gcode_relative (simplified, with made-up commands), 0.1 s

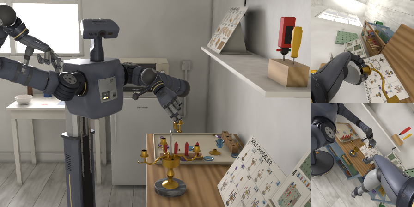R 220 -461 606, 0 0 -100, 50 87 0, 96, tips 15 -12 123, 24 106 124, 6 107 125, -10 40 66, -21 39 60. L 570 -66 391, 51 37 -78, -64 76 -7, 20, tips 15 -29 124, 24 -63 124, 7 -65 125, -10 -43 56, -22 -42 51. Base. Camera 1294 -1253 829, -56 79 -26, 81 58 1

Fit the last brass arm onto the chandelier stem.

T2 G91 G1 X1.4 Y-0.6 Z-13.4 A0.0 B0.4 C0.9 S4.5
T2 M100 (thumb) 0.5 -1.0 -1.0
